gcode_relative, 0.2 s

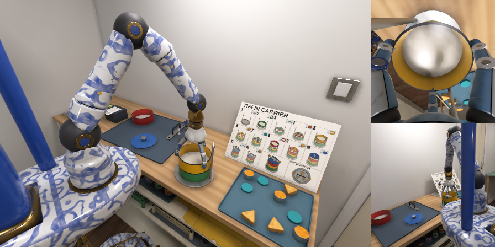R 456 -83 112, 0 0 -100, 73 -69 0, 142, tips 0 -81 146, 69 39 147, -70 40 146. Base. Camera 7 -569 648, 55 68 -50, 78 -63 0

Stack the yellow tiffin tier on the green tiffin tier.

G91 G1 X-0.1 Y0.2 Z-1.3 A0.0 B0.0 C0.0 S129.8
